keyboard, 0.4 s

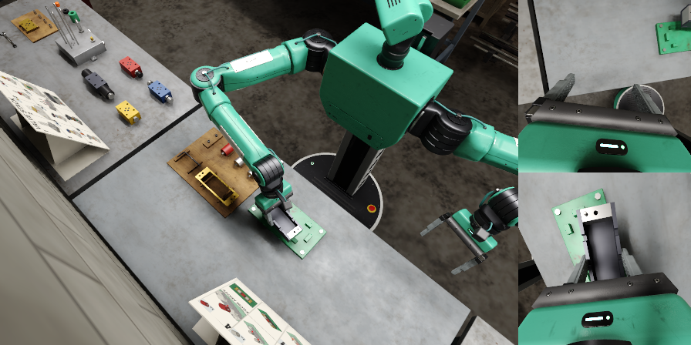R 88 1012 430, 21 94 -25, -78 1 -63, 60. L 517 889 278, -45 86 -25, -48 0 88, 110. Base. Camera 1084, 2 86 50, 100 -2 0

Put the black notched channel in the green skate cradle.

R> d27 f24 w9 k1 q6 l1 x10
